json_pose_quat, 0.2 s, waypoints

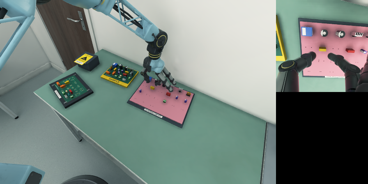R 708 -450 78, -2 -3 -100, -41 -91 4, 33, tips 0 -29 176, 30 124 157, 0 27 178, -30 124 157. Camera 96 -399 674, 66 4 -75, 7 -100 1
{"arm": {"position": [0.708, -0.450, 0.078], "rotation": [0.017, 0.978, -0.207, -0.006], "gripper": 0.033, "thumb": [0.000, -0.029, 0.176], "index": [0.030, 0.124, 0.157], "middle": [0.000, 0.027, 0.178], "ring": [-0.030, 0.124, 0.157]}}

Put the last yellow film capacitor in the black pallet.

{"arm": {"position": [0.708, -0.456, 0.071], "rotation": [0.021, 0.977, -0.211, -0.002], "thumb": [0.000, -0.030, 0.176], "ring": [-0.030, 0.123, 0.157]}}
